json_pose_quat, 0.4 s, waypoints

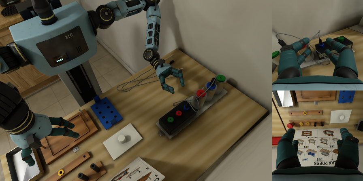R 538 -184 316, 0 0 -100, 0 100 0, 112, tips 19 -66 131, 19 66 131, -19 66 131, -19 -66 131. L 512 339 134, 99 -9 -10, -12 -95 -29, 41, tips 18 28 132, 19 -29 131, -19 -28 131, -19 29 131. Base. Camera 834 -44 776, -53 27 -81, 56 82 -9
{"right": {"position": [0.538, -0.184, 0.316], "rotation": [0.001, 0.000, -1.000, 0.000], "gripper": 0.112, "thumb": [0.019, -0.066, 0.131], "index": [0.019, 0.066, 0.131], "middle": [-0.019, 0.066, 0.131], "ring": [-0.019, -0.066, 0.131]}, "left": {"position": [0.512, 0.339, 0.134], "rotation": [0.067, -0.727, 0.141, -0.669], "gripper": 0.041, "thumb": [0.018, 0.028, 0.132], "index": [0.019, -0.029, 0.131], "middle": [-0.019, -0.028, 0.131], "ring": [-0.019, 0.029, 0.131]}, "base": [0.000, 0.000, 0.000]}

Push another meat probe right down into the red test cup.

{"right": {"rotation": [0.000, 0.000, -1.000, 0.000]}, "left": {"position": [0.456, 0.364, 0.136], "rotation": [0.086, -0.753, 0.408, -0.509]}}
